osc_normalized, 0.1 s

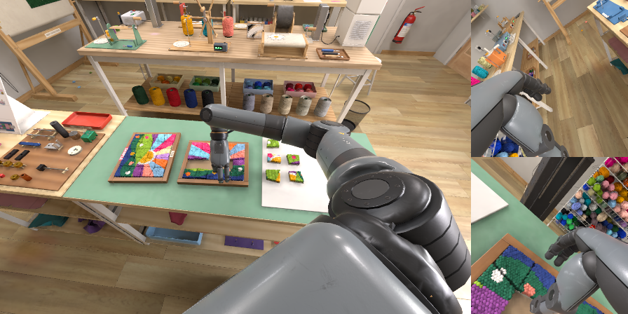R 488 -216 49, 0 -1 -100, -85 53 0, 63, tips 17 7 124, 27 87 125, 6 87 125, -13 41 61. L 483 477 308, 0 1 -100, -39 -92 0, 96, tips 17 13 122, 29 -106 123, 6 -107 125, -18 -107 121. Base. Head -31 50. Camera 116 -39 632, 54 -33 -77, -52 -85 0

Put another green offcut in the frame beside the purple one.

[-0.042, -0.062, 0.037, 0.005, -0.005, -0.007, -0.36, 0.000, 0.000, 0.000, 0.000, 0.000, 0.000, 0.000, 0.000, 0.000, 0.000, 0.000, 0.000, 0.000, 0.000, 0.000, 0.000, 0.000, 0.000, -1.00, 0.000, 0.000, 0.000, 0.000, 0.000, 0.000, 0.000, 0.000, 0.000, 0.000, 0.000, 0.000, 0.000, 0.000, 0.001, 0.000, 0.000]
